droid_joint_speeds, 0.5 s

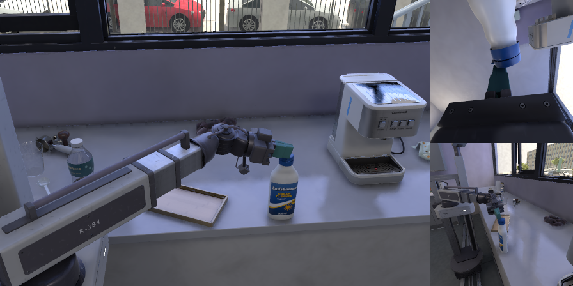R joints -40 61 61 -72 -45 81, 628 324 241, 97 -7 -22, 8 99 7, 0. Torso joints 661. Camera 322 -609 828, 10 86 -51, 99 -11 1

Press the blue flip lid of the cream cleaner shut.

[0.01, 0.005, 0.005, 0.12, 0.00, -0.09, 1.00, -0.001]
